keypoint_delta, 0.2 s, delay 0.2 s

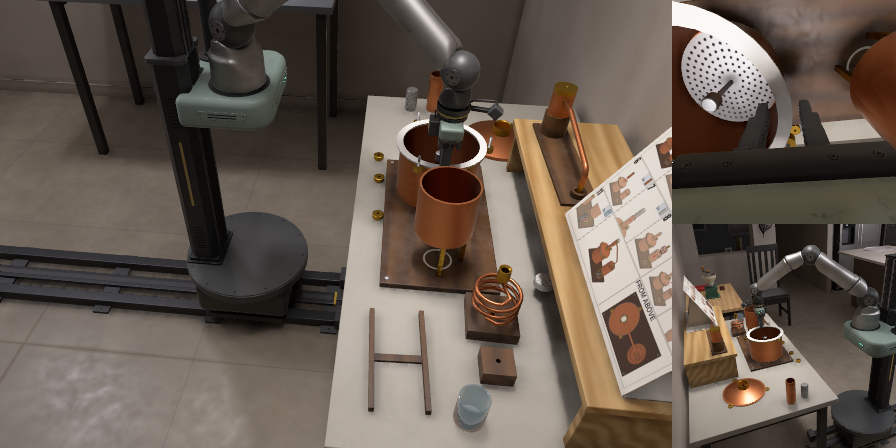R 248 727 1022, -1 100 0, -12 0 -99, 33. Base. Camera 1596, 1 67 75, 100 -1 0

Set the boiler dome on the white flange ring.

R521463538504500508504501492
